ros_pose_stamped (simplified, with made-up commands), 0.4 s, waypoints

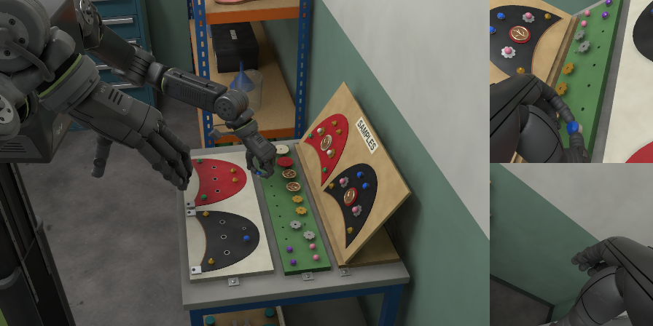R 365 -389 546, 0 0 -100, 100 0 0, 81, tips 13 -10 103, 18 89 104, 3 90 105, -11 90 102, -24 88 86. L 480 241 42, 0 1 -100, -83 56 1, 5, tips 15 -25 91, 15 -49 92, 5 -36 59, -8 -35 53, -17 -34 48. Base. Camera 517 -871 923, -5 80 -60, 100 5 -2
right_pose: {position: {x: 0.3648, y: -0.3885, z: 0.5459}, orientation: {x: -0.707, y: -0.707, z: 0.000, w: 0.002}}
right_gripper: {position: 0.0806}
right_thumb: {thumb_x: 0.0125, thumb_y: -0.0104, thumb_z: 0.1033}
right_index: {index_x: 0.0178, index_y: 0.0890, index_z: 0.1043}
right_middle: {middle_x: 0.0033, middle_y: 0.0896, middle_z: 0.1053}
right_ring: {ring_x: -0.0105, ring_y: 0.0899, ring_z: 0.1022}
right_little: {little_x: -0.0237, little_y: 0.0878, little_z: 0.0858}
left_pose: {position: {x: 0.4799, y: 0.2408, z: 0.0424}, orientation: {x: -0.466, y: 0.885, z: 0.003, w: 0.001}}
left_gripper: {position: 0.0050}
left_thumb: {thumb_x: 0.0145, thumb_y: -0.0250, thumb_z: 0.0906}
left_index: {index_x: 0.0152, index_y: -0.0490, index_z: 0.0918}
left_middle: {middle_x: 0.0053, middle_y: -0.0361, middle_z: 0.0591}
left_ring: {ring_x: -0.0083, ring_y: -0.0345, ring_z: 0.0529}
left_little: {little_x: -0.0175, little_y: -0.0337, little_z: 0.0476}
base: {forward: 0.0000, left: 0.0000, turn_left: 0.000}

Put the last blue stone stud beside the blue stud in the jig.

right_pose: {position: {x: 0.3649, y: -0.3888, z: 0.5458}, orientation: {x: -0.707, y: -0.708, z: 0.000, w: 0.002}}
left_pose: {position: {x: 0.4567, y: 0.1250, z: 0.0398}, orientation: {x: -0.466, y: 0.885, z: -0.001, w: 0.000}}
left_gripper: {position: 0.0021}
left_thumb: {thumb_x: 0.0145, thumb_y: -0.0260, thumb_z: 0.0904}
left_index: {index_x: 0.0151, index_y: -0.0465, index_z: 0.0908}
left_middle: {middle_x: 0.0053, middle_y: -0.0362, middle_z: 0.0591}
left_ring: {ring_x: -0.0084, ring_y: -0.0346, ring_z: 0.0526}
left_little: {little_x: -0.0176, little_y: -0.0332, little_z: 0.0482}
base: {forward: 0.0000, left: 0.0001, turn_left: 0.000}
